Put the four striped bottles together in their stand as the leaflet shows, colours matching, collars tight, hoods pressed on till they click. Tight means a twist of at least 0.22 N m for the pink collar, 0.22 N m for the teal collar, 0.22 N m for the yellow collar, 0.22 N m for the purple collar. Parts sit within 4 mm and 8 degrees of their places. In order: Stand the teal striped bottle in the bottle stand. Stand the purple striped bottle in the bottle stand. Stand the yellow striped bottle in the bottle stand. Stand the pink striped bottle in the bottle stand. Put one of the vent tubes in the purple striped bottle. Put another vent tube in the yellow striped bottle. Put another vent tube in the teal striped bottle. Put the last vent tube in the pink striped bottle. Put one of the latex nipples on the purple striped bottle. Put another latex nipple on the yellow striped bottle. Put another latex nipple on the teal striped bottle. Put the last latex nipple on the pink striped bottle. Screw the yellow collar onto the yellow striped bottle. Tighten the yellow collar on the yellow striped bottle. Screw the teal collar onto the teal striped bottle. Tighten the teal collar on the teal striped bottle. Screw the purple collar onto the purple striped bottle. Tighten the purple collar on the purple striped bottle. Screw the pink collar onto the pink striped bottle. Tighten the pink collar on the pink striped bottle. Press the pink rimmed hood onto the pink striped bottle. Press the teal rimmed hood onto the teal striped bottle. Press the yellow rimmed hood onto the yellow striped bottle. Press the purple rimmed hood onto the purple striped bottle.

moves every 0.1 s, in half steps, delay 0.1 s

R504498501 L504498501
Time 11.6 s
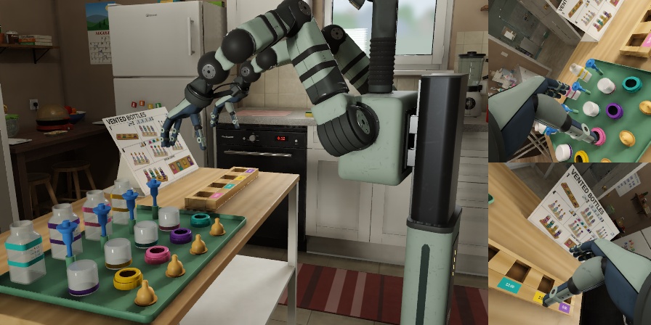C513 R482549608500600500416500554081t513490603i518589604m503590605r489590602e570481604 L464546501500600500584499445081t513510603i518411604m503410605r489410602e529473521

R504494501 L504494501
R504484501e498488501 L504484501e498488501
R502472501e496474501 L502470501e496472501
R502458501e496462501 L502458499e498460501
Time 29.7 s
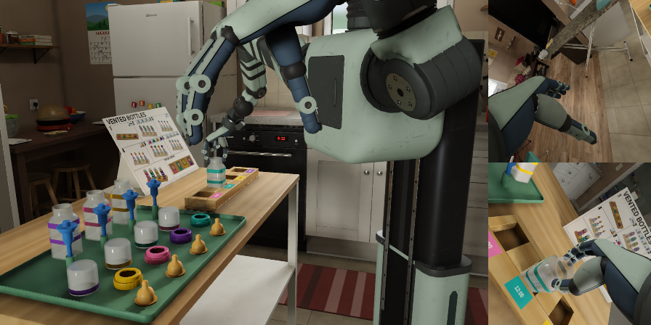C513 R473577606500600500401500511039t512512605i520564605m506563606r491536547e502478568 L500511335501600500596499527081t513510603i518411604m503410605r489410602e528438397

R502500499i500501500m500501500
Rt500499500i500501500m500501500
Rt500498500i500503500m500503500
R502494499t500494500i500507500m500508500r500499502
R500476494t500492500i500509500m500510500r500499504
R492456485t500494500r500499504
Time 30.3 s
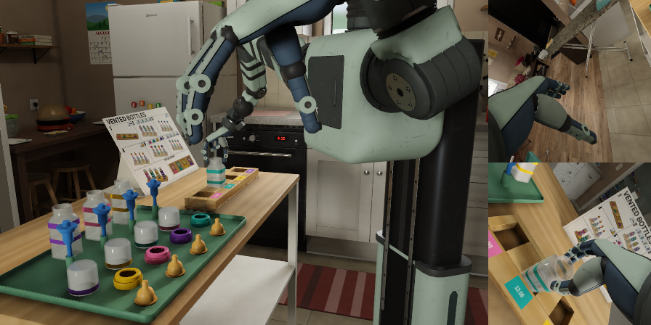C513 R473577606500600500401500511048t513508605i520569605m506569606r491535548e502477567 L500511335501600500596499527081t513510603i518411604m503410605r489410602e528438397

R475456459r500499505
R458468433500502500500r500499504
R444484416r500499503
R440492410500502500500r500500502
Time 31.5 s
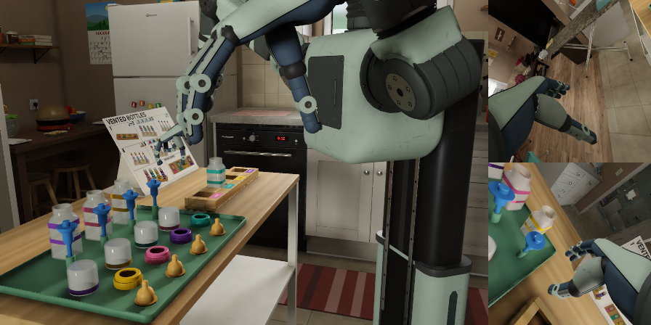C513 R440569556500600500401500515058t512504605i520574605m506574606r491534555e481459530 L500511335501600500596499527081t513510603i518411604m503410605r489410602e528438397

R440496408
R440496408499502502500
R438498408499502502500
R440500408500504500500
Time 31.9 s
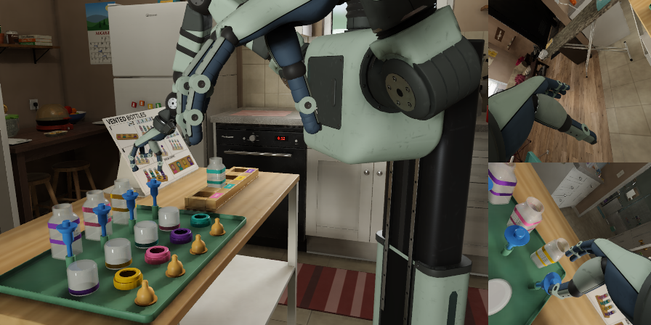C513 R425569534500600500402500517058t512504605i520574605m506574606r491534555e476459513 L500511335501600500596499527081t513510603i518411604m503410605r489410602e528438397

R440500410
R438500410500502500500
R438502410500504500500
R440502408
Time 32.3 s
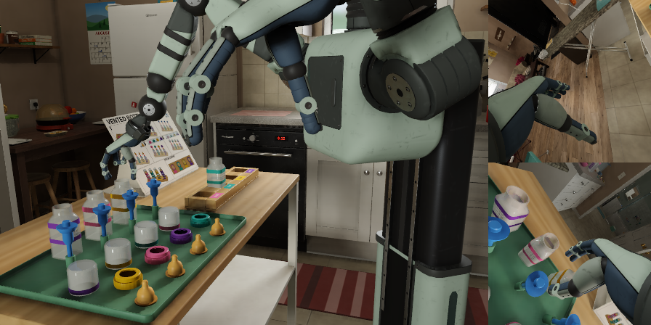C513 R412569515501600500402501520058t512504605i520574605m506574606r491534555e474463498 L500511335501600500596499527081t513510603i518411604m503410605r489410602e528438397

R442504409
R441506413499502502500
R445506420
R453506429
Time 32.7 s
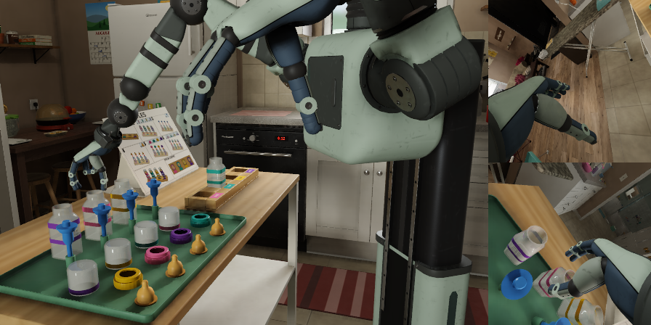C513 R401571498500600500402500521058t512504605i520574605m506574606r491534555e472470488 L500512335501600500596499527081t513510603i518411604m503410605r489410602e528438397

R463504443502502501500
R473502458
R486500477
hold
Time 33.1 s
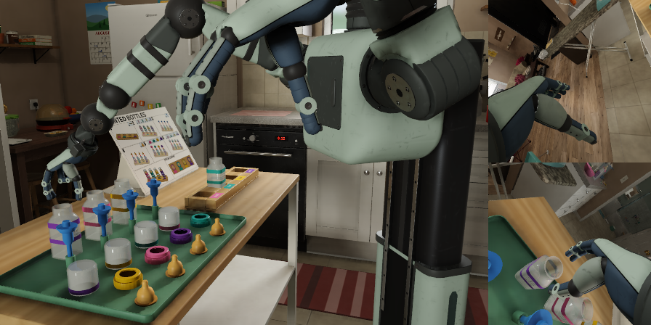C513 R393572486501600501403500523058t512504605i520574605m506574606r491534555e470475484 L500512335501600500596499527081t513510603i518411604m503410605r489410602e528438397

hold
hold
hold
R501498502
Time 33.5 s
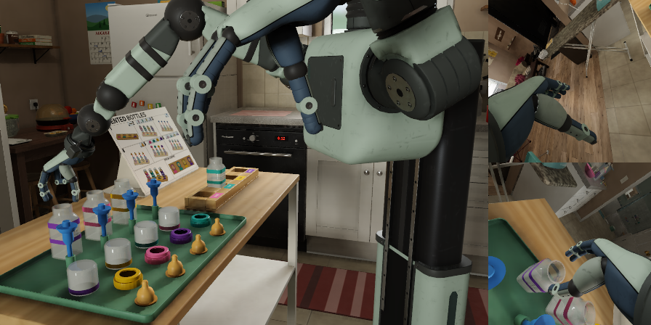C513 R393572486500600500403500522058t512504605i520574605m506574606r491534555e470475483 L500511335500600500596499527081t513510603i518411604m503410605r489410602e528438397

R501498504
hold
hold
hold
R502516501t500503500i499496500m500497500
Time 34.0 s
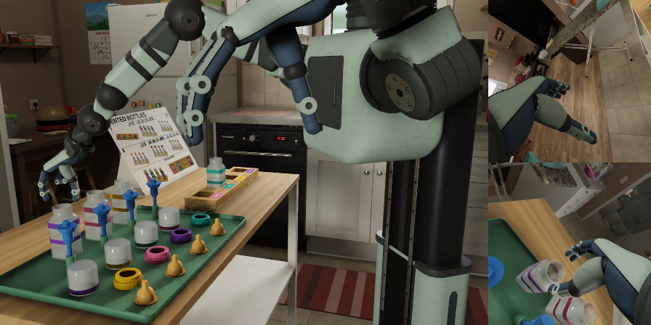C513 R393572486500600500403500522057t512504605i520574605m506574606r491534555e470475484 L500512335501600500596499527081t513510603i518411604m503410605r489410602e528438397

R502530501t500505500i499495500m500495500
R504534501i500495500
R502526501t500504500i500495500m500495500
R502514501t500504500i500495500m500495500
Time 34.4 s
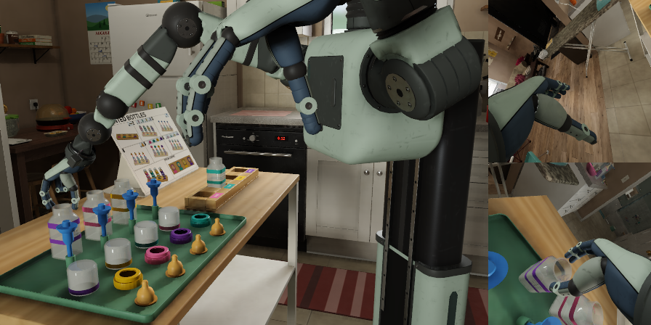C513 R393578486501600500403500523047t513509605i520568605m506569606r491534555e469480484 L500512335501600500596499527081t513510603i518411604m503410605r489410602e528438397

Rt500504500i500495500m500494500
Rt500504500i500495500m500494500
R504500501t500504500i500495500m500494500
Rt500499500i500501500m500494500
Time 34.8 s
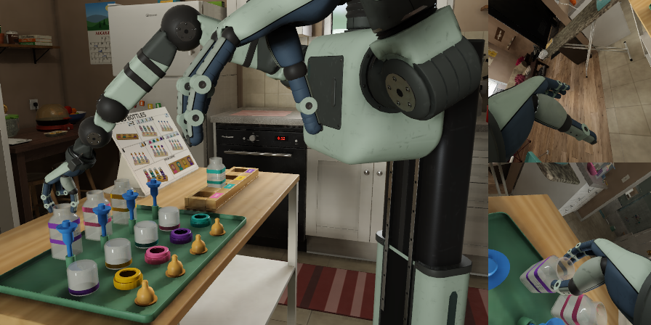C513 R393579486500600500403500523039t513511605i520563605m506562606r491534555e468480484 L500512335500600500596499527081t513510603i518411604m503410605r489410602e528438397

Rt500505500i500498500m500498499
Rt501514498i499495499m499495498r500500498
R501496502t501520496i499491498m499493497
R501474502t501515498i499493499m500494498r500500497
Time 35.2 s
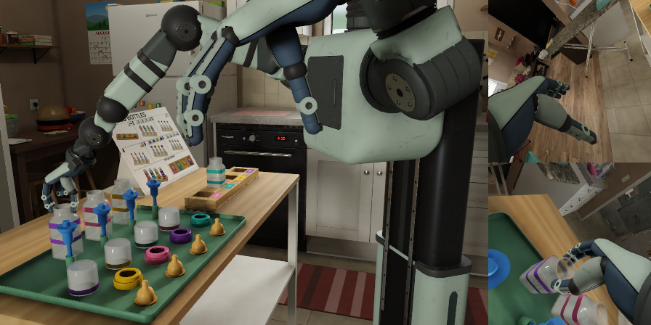C513 R393578486501600500403500522036t513513604i520563605m505562605r491534554e468480484 L500512335501600500596499527081t513510603i518411604m503410605r489410602e528438397

R501446502t501515498i499491499m500492498
R502418501m500491498r500500498
R504402501t501516497r500500498
R504396501t501517497r500500498
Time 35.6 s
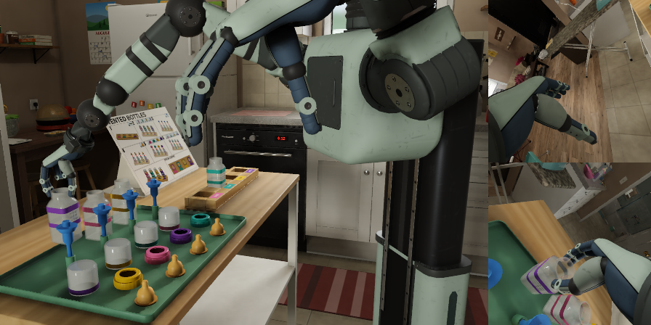C513 R393561486500600500403500523036t513513605i520562606m505561606r491534551e473470484 L500512335501600500596499527081t513510603i518411604m503410605r489410602e528438397

R504402501r500500498
R502416501t501518496r500501498
R500432500i499491498m500491497r500501498
R502460501t501519496r500501498
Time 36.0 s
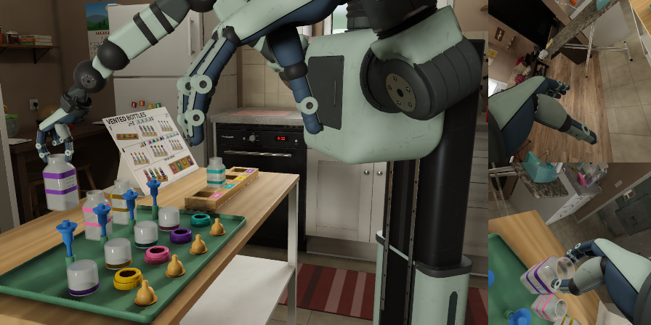C513 R393546486500600501403500522036t513513604i520562606m505561606r491535549e479460485 L500512335501600500596499527081t513510603i518411604m503410605r489410602e528438397

Ri499490498
R501498502r500501499
Rt501520496r500501499
Rm500490497 B499499500
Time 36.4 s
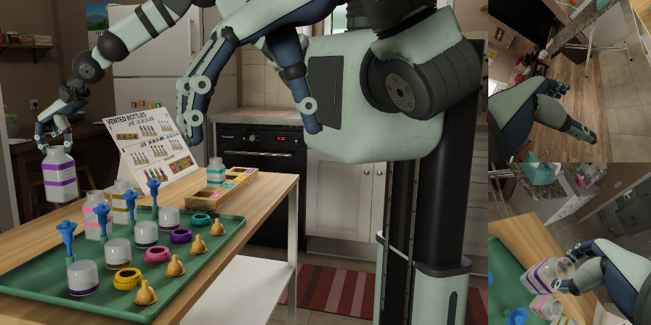C513 R393544486500600501403500522036t512513604i520562606m505561606r491536547e480459486 L500512335501600500596499527081t513510603i518411604m503410605r489410602e528438397

Rt501521496i499490498 B494493500
B483483500
R506496508498500501500i499489498 B472472500
B465464500
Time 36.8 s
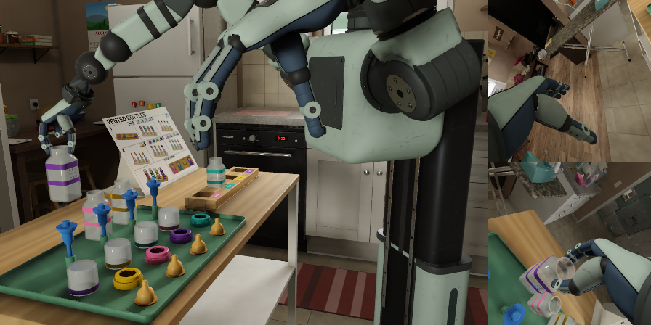C513 R397545492500600501403500522036t512513604i520562606m506561606r491536547e484458494 L503513341501600501596499527081t513510603i518411604m503410605r489410602e533438405

B463462500
B466465500
B474472499
B484483500
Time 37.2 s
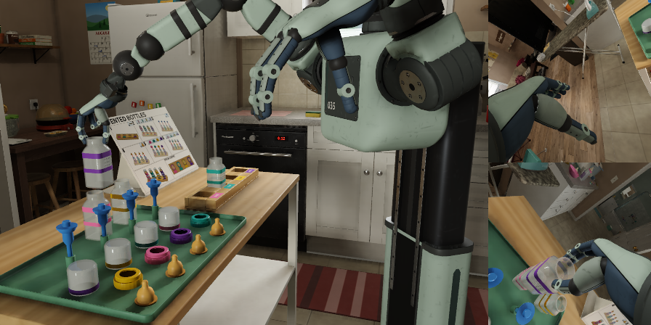C513 R409544514500600499403500523036t512513604i520562606m506561606r491536547e494459512 L515510363500600500596500527081t513510603i518411604m503410605r489410602e542438423

hold
hold
hold
hold
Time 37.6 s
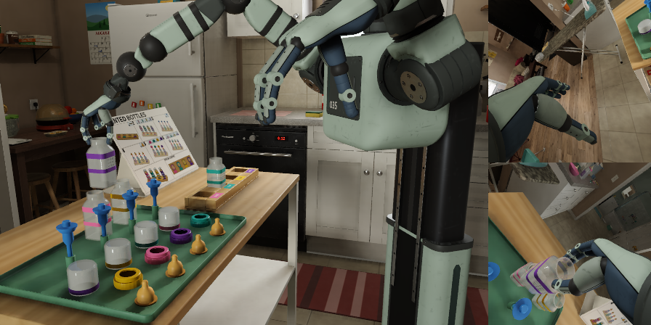C513 R408545512500600500403500522036t512513604i520562606m506561606r491536547e495459513 L514512361501600501596499527081t513510603i518411604m503410605r489410602e543438424

R507496511
hold
hold
hold
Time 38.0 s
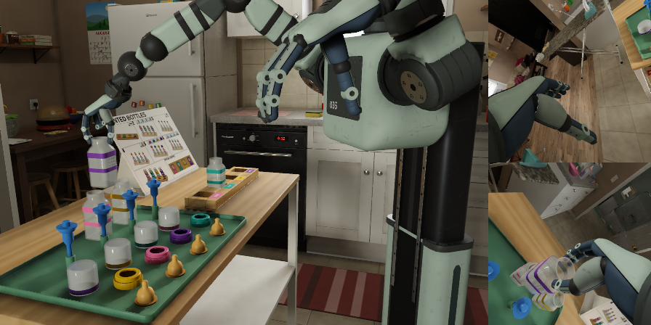C513 R409544514500600500403500522036t512513604i520562606m506561606r491536547e495459513 L515511363500600500596500526081t513510603i518411604m503410605r489410602e544438425

hold
hold
R512482516t503522496
R523468534
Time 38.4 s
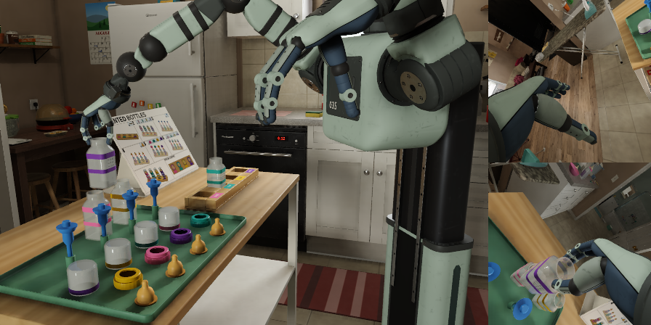C513 R409542515500600500403500522036t512513605i520562606m506561606r491536547e496458514 L515512362501600500596499527081t513510603i518411604m503410605r489410602e544438424

R538472560
R549488580
R556498590
R559502595
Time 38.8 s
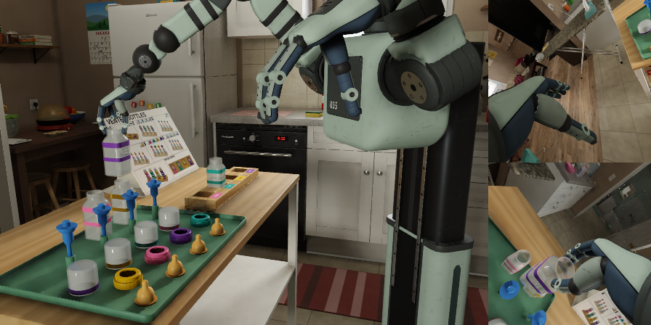C513 R418540530500600500403500522036t513513605i520562606m506561606r491536547e501450522 L515511363500600500596499527081t513510603i518411604m503410605r489410602e544438424

R558502597
R560502598
R561502596
R561502596
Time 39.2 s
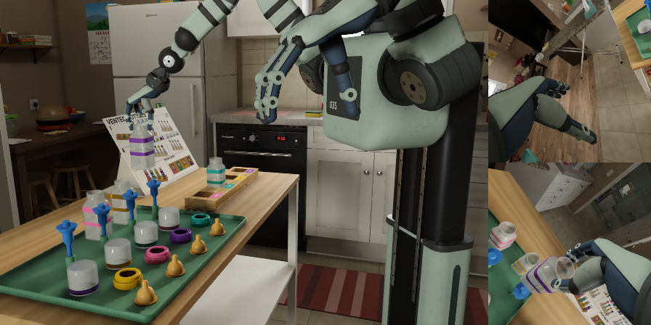C513 R431540553500600500403500522036t513513605i520562606m506561606r491536547e506444534 L515511363501600500596499527081t513510603i518411604m503410605r489410602e544438424

R561502596t501521495i499489497
R561502596
R559502595
R559502595
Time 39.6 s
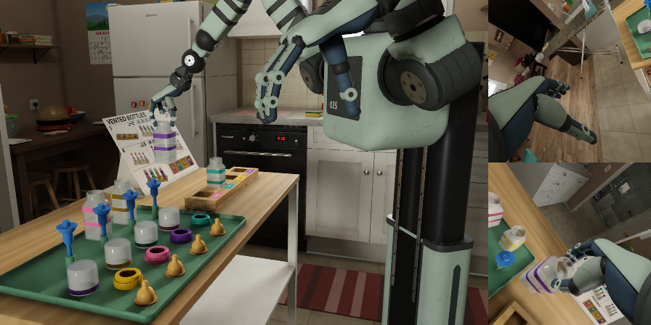C513 R443541574500600500403500522036t513513605i520562605m506561606r491536547e511442548 L515511363501600500596499527081t513510603i518411604m503410605r489410602e544438424

R561502596e518502550
R561502596e501508530
R559500595e488514519
R559500593e487518528
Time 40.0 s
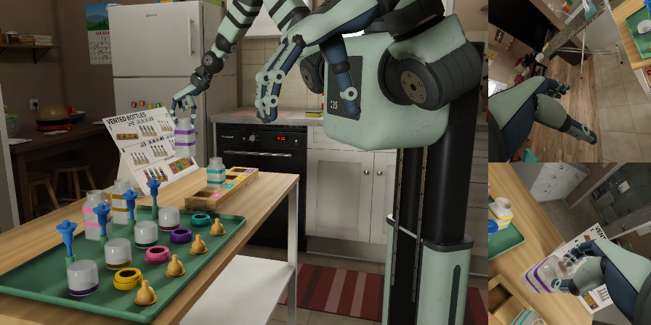C513 R454542592500600500403500522036t513513604i520562605m506561606r491536547e513443556 L515511363501600500596499527081t513510603i518411604m503410605r489410602e544438424

R561500594e491522537
R561502596e499524550
R561506596e498532554
R561508594e507534561
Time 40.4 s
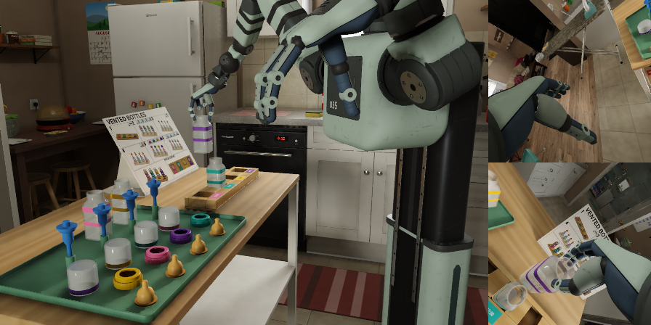C513 R467543615500600500403500523036t513513604i520562605m506561606r491536547e512449566 L515511363501600500596499527081t513510603i518411604m503410605r489410602e544438424

R560516592e507540565
R558522591e510546570
R558530589e516554572
R555538586501500498500e516564570
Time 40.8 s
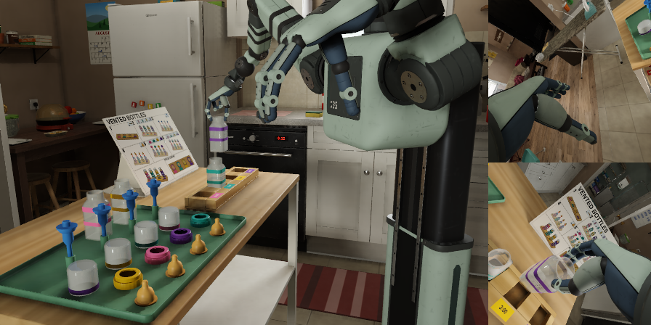C513 R478547633500600500403500523036t513513604i520562605m506561606r491536547e515458581 L515511363501600500596499527081t513510603i518411604m503410605r489410602e543438424

R553548581e519572569
R549556578e519582567
R545558566e525580560
R537556555e527574548
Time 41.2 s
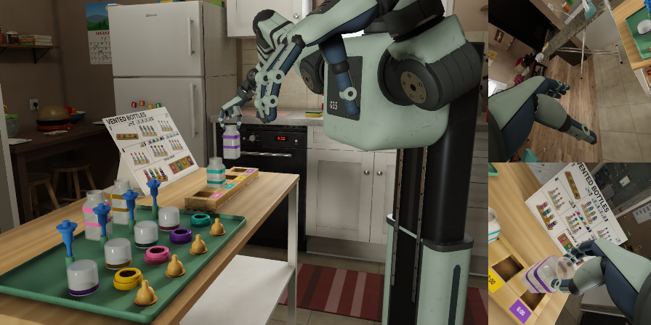C513 R488559650501600500403501523036t513513604i520562605m506561606r491536547e519475595 L515511363501600500596499527081t513510603i518411604m503410605r489410602e543438424

R529544542e522566536
R522534530
R514518515
R505504504
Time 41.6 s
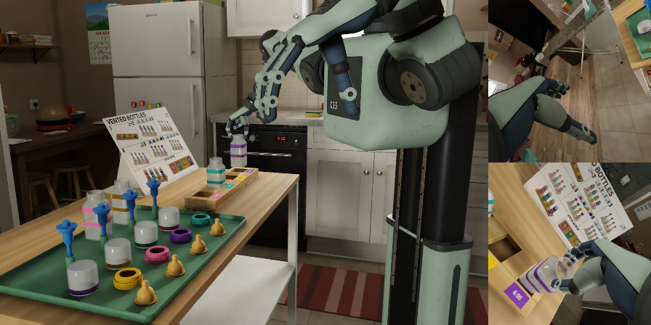C513 R492567657500600500403500523036t513513604i520562605m506561606r491536547e524485600 L515511363501600500596499527081t513510603i518411604m503410605r489410602e543438424

hold
hold
hold
hold
R503498497
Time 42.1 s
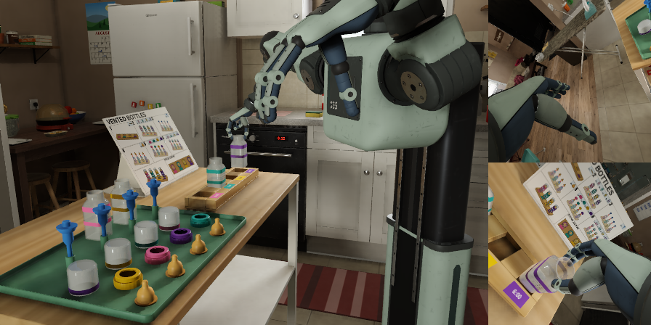C513 R492567657500600500403500523036t513513604i520562605m506561606r491536547e524486600 L515511363501600500596499527081t513510603i518411604m503410605r489410602e543438424

hold
R503496497
hold
hold
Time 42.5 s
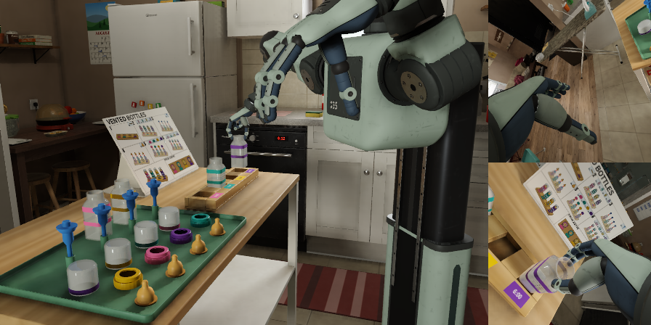C513 R492567657500600500403500523036t513513604i520562605m506561606r491536547e524485600 L515511363501600500596499527081t513510603i518411604m503410605r489410602e543438424

hold
R499500504
R498502508
R498508506
R502516501
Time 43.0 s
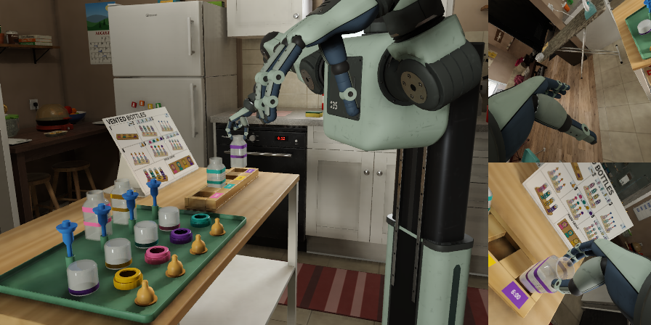C513 R491567658500600500403500523036t513513604i520562605m506561606r491536547e524487601 L515511363501600500596499527081t513510603i518411604m503410605r489410602e543438424

R502522499
R504526499
R502528499
R502528499
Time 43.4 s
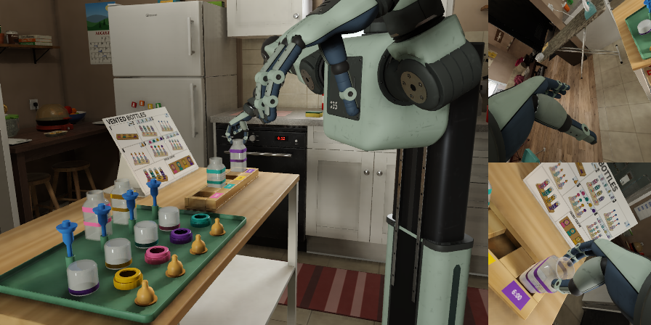C513 R491573658500600500403500523036t513513604i520562605m506561606r491536547e525491602 L515511363501600500596499527081t513510603i518411604m503410605r489410602e543438424

R502526499
R502518499
R503510497
hold
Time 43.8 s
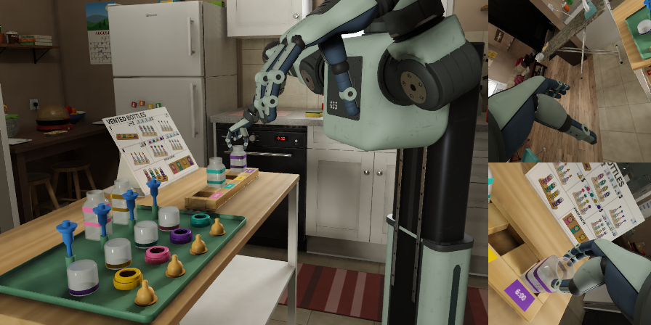C513 R491578658500600500403500523036t513513604i520562605m506561605r491536547e526493603 L515511363501600500596499527081t513510603i518411604m503410605r489410602e543438424

hold
hold
Rt500516497i499492499m500493498
Rt500506500i500497500m500498500
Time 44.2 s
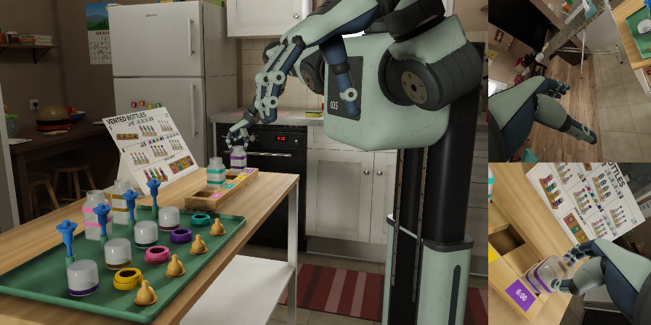C513 R491578658500600500403500523036t513513604i520562605m506561605r491536547e526493603 L515511363501600500596499527081t513510603i518411604m503410605r489410602e543438424

Rt500499500i500501500m500501500
hold
Ri500501500m500501500
Rt500499500i500501500m500501500
